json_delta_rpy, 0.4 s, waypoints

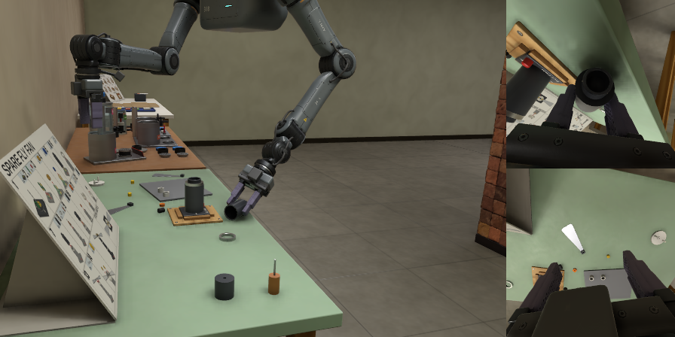R 541 22 259, 0 0 -100, 0 -100 0, 94. L 235 337 36, 74 9 -67, -39 86 -31, 44. Base. Camera 960 1319 438, -60 -76 -23, -79 61 3

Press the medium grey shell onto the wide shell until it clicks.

{"left": {"position": {"x": 0.3, "y": -0.8, "z": 30.0}, "rotation": {"roll": 6.3, "pitch": 1.1, "yaw": -6.1}, "grip": 0.37}, "base": {"forward": 0.1, "left": 0.0, "turn_left": 0.0}}
